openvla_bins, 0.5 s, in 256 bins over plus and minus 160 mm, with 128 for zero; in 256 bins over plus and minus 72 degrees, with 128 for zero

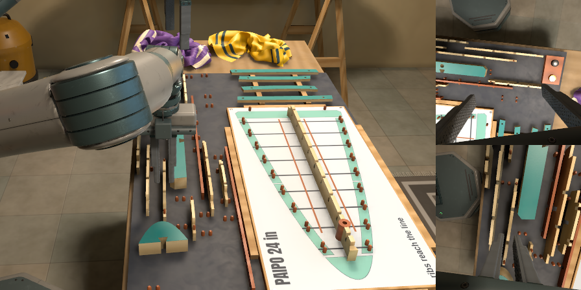R -115 66 1073, -5 83 56, 99 -1 10, 18. L -110 -297 1348, -4 83 56, -34 -54 77, 128. Base. Camera 1620, 4 -83 -56

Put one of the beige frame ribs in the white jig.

126 152 146 128 128 128 37 128 128 128 128 128 128 255 128 128 128
